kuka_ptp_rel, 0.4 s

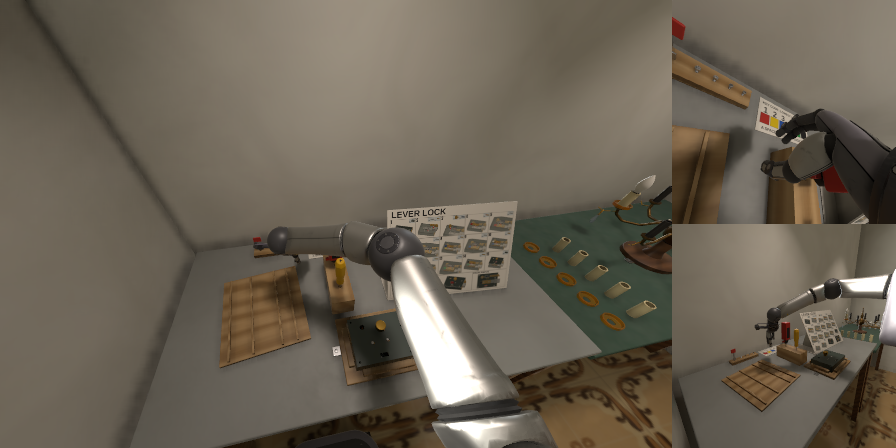R joints 96 4 59 65 69 68 -78, 618 13 930, 0 0 -100, 87 -50 0, 36, tips 13 15 104, 20 64 106, 5 64 105, -8 34 56. Torso joints 833. Base. Camera 132 -16 1512, 72 -13 -68, -17 -98 0

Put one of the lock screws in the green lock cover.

PTP_REL {A1 0.37, A2 0.38, A3 -0.04, A4 1.01, A5 -0.18, A6 0.17, A7 0.58}
GRIP(36.8)
SET_base({forward 99.7, left 20.7, turn_left 0.44})
